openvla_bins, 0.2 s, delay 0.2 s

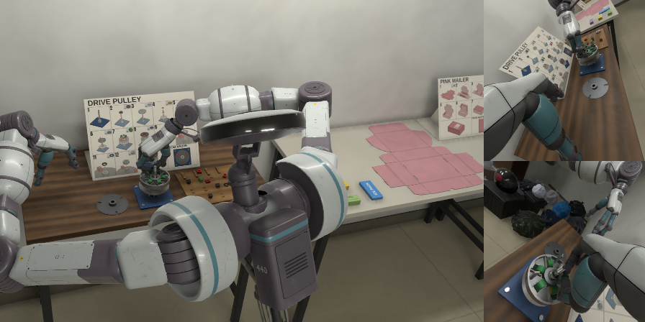R -326 30 1960, -22 74 64, -85 19 -50, 0, tips 25 42 133, 28 71 136, 9 54 84. L -614 37 1808, -14 80 58, -61 40 -69, 119, tips 22 14 152, 30 -129 154, 5 -130 155. Camera 1326, 13 -80 -59

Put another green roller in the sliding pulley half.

128 128 128 128 128 128 0 128 128 128 128 128 128 128 128 128 128 128 128 128 128 128 254 128 128 128 128 128 128 128 128 128
